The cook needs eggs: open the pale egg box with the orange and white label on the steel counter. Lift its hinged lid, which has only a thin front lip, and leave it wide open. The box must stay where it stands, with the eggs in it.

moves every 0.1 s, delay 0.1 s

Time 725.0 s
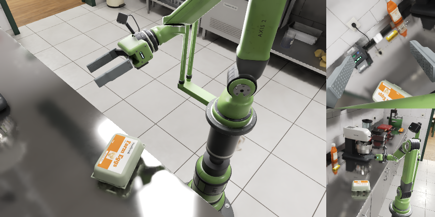C546 R458603370418530451460531586104

hold
R499504499500499497500
R498511497499498494500
R497523493498497487500
R495535488497495479500
R494542485496493474500
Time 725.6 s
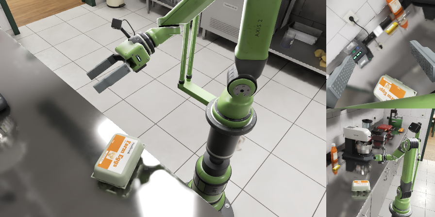C546 R458609368424539448462538584104

R494545483495493473500
R494546482493493472500
R494545480492493472500
R494540482491493474500
R495534484491494477500
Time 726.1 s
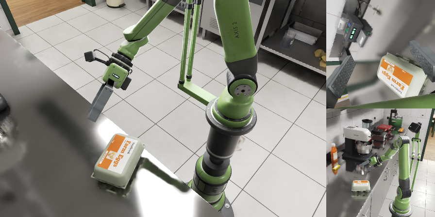C546 R454631359456561435475562575104

R496525488493496482500
R498516491496498488500
R499508495498499493500
hold
hold
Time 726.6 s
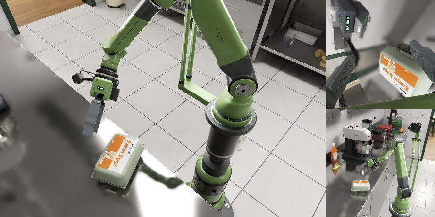C546 R453641355475564427488573568104

hold
R500511496
R501522492500500501500
R503530488
R504531487
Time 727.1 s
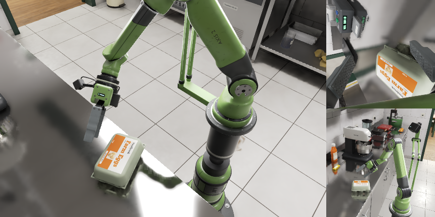C546 R453646353474563427487573568104

R506527487
R508519489
R509510492
R509505495
R507500498
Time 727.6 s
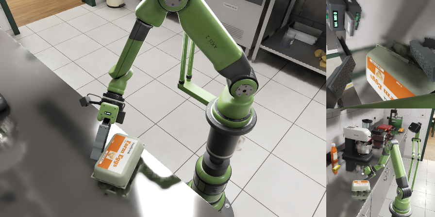C546 R457656347474563427487572568104

R505498498
R503495499
R502492499
R502489500
R503486499
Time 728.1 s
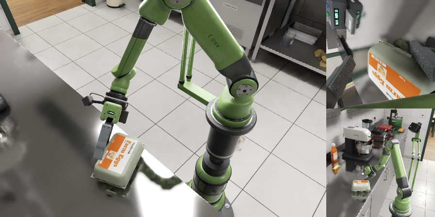C546 R459654347474564427487572568104

R504483498
R505480498500499500500
R508477497500498500500
R512475496500497500500
R517474493501496500500
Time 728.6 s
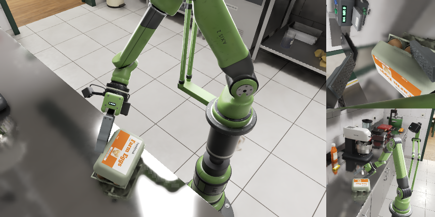C546 R461644346475564427486572568104

R522475491501495500500
R527478489501494499500
R531481487502493499500
R533486486502492499500
R535490485502492500500
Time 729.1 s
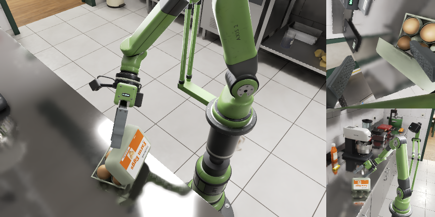C546 R474633340483566427480570568104

R535496486501493500500
R534500486501493500500
R530503488501494499500
R526505490501495499500
R520505493501497500500
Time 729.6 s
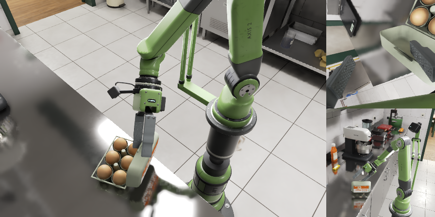C546 R491632334492568427472569567104

R515505495501498500500
R510504497
R506503498500499500500
R503501499500499500500
hold
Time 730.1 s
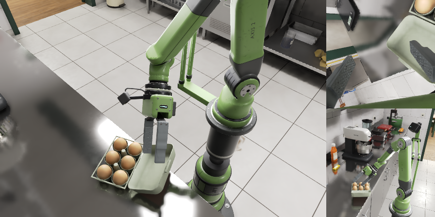C546 R497634332493569427470568567104

hold
hold
R500494505
R501485511
R504473520499500500500
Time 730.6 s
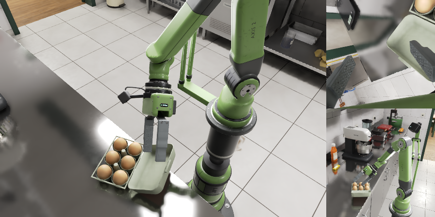C546 R497633333494569428470568567104

R506465527
R509461532499500499500
R511463533
R512467532
R512473529
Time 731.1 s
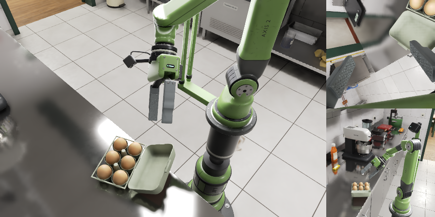C546 R501615347494568427471569566104

R509480521
R506487513
hold
R501498502
hold
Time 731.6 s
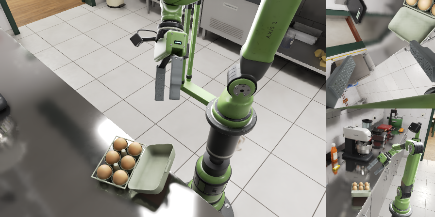C546 R504608355494568427471569566104

hold
hold
hold
hold
hold
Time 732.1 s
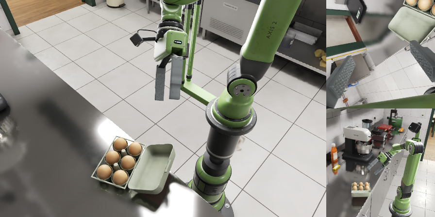C546 R504608355495568427471569566104

hold
hold
hold
hold
hold
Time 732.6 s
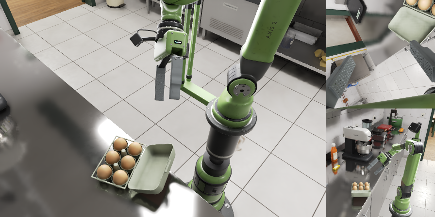C546 R504608355495568427471569566104

hold
hold
hold
hold
hold
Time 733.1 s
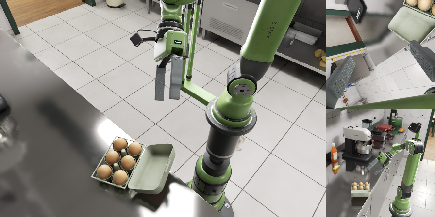C546 R504608355495568427471569566104

done
